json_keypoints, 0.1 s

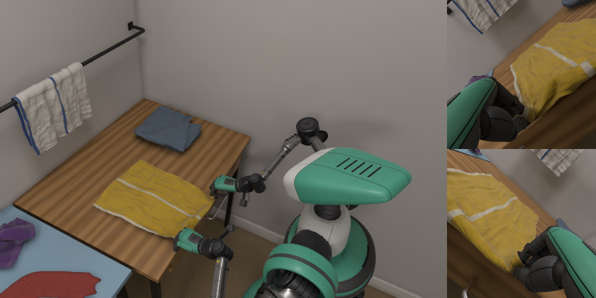R 484 -103 872, 35 5 -94, 92 19 35, 0, tips 15 44 123, 22 51 126, 2 47 125, -13 49 122, -28 51 110. L 465 153 871, 38 -2 -93, -92 5 -38, 0, tips 13 -47 123, 22 -51 126, 2 -50 126, -12 -49 122, -28 -51 110. Base. Camera 101 685 1952, 31 -67 -67, -87 -49 9
{"right": {"points": [441.9, -109.2, 984.0, 474.7, -104.5, 868.2, 493.1, -100.8, 875.3], "thumb": [14.8, 43.7, 123.3], "index": [22.4, 51.3, 125.7], "middle": [2.5, 47.0, 124.8], "ring": [-13.1, 49.2, 122.0], "little": [-28.5, 50.9, 109.7]}, "left": {"points": [420.0, 155.3, 982.0, 456.0, 153.3, 867.1, 474.5, 152.4, 874.7], "thumb": [12.7, -46.6, 122.7], "index": [22.0, -51.2, 126.0], "middle": [1.6, -49.5, 126.3], "ring": [-12.4, -48.6, 122.2], "little": [-28.4, -50.6, 110.0]}, "base": [0.0, 0.0, 0.000]}

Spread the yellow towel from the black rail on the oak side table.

{"right": {"points": [442.5, -109.6, 984.5, 458.0, -108.8, 862.0, 511.0, -98.0, 882.5], "thumb": [14.8, 13.7, 124.3], "index": [22.4, 75.3, 125.7], "middle": [2.5, 77.0, 126.8], "ring": [-13.1, 81.2, 122.0], "little": [-29.5, 78.9, 110.7]}, "left": {"points": [420.7, 156.3, 982.7, 440.3, 155.6, 861.1, 491.4, 152.9, 882.0], "thumb": [15.7, -17.6, 124.7], "index": [22.0, -78.2, 126.0], "middle": [2.6, -75.5, 126.3], "ring": [-14.4, -78.6, 122.2], "little": [-28.4, -82.6, 110.0]}, "base": [0.1, 0.0, 0.000]}
